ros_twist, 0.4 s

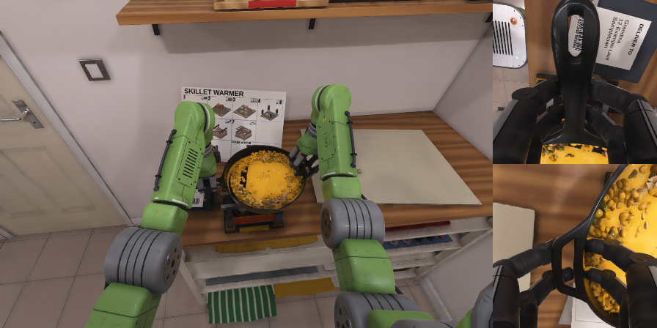R 611 -250 1039, -2 12 -99, -11 99 12, 21, tips 18 -19 145, 18 17 143, -18 17 143, -18 -8 141. L 580 60 1033, 0 0 -100, 100 10 0, 0, tips 18 9 144, 18 -1 143, -18 -4 145, -18 4 145. Base. Head -6 46. Camera 121 -13 1604, 69 -7 -72, -10 -99 0

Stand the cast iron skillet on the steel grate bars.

right_twist: {linear: {x: -0.013, y: 0.081, z: -0.030}, angular: {x: 0.00, y: 0.00, z: 0.00}}
right_gripper: {position: 0.006}
right_thumb: {thumb_x: 0.000, thumb_y: 0.000, thumb_z: 0.000}
right_index: {index_x: 0.000, index_y: 0.000, index_z: 0.000}
right_middle: {middle_x: 0.000, middle_y: 0.000, middle_z: 0.000}
right_ring: {ring_x: 0.000, ring_y: 0.000, ring_z: 0.000}
left_twist: {linear: {x: -0.013, y: 0.079, z: -0.037}, angular: {x: 0.00, y: 0.00, z: 0.00}}
left_gripper: {position: 0.000}
left_thumb: {thumb_x: 0.000, thumb_y: 0.000, thumb_z: 0.000}
left_index: {index_x: 0.000, index_y: 0.000, index_z: 0.000}
left_middle: {middle_x: 0.000, middle_y: 0.000, middle_z: 0.000}
left_ring: {ring_x: 0.000, ring_y: 0.000, ring_z: 0.000}
cmd_vel: {linear: {x: 0.000, y: 0.000}, angular: {z: 0.000}}
head: {pan: 0.00, tilt: 0.00}
